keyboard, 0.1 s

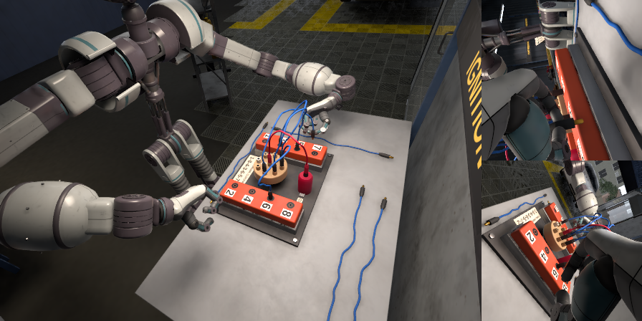R -158 615 388, 50 86 -8, 39 -14 91, 6, tips 24 39 133, 26 77 135, 8 54 93. L 218 692 811, -23 44 -87, 97 6 -23, 0, tips 23 -44 132, 27 -72 134, 9 -56 79. Base. Camera 807, -10 70 70, 99 14 0

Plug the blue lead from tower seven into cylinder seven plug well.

R> x1 L> d2 r8 s16 e2 j1
